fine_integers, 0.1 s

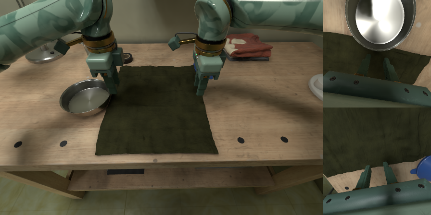R 536 -117 937, 0 -3 -100, 100 1 0, 33. L 534 144 945, 0 1 -100, 100 2 0, 34. Base. Head 0 50. Camera 204 0 1234, 64 0 -77, 0 -100 0
53611,-11694,93656,21998,22163,-264,3272,53376,14444,94536,-21984,-22395,-98,3420,0,0,0,7,8729

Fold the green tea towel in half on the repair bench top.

53576,-11692,93394,21994,22162,-263,3572,53344,14346,94173,-21983,-22381,-69,3420,7,1,0,8,8725
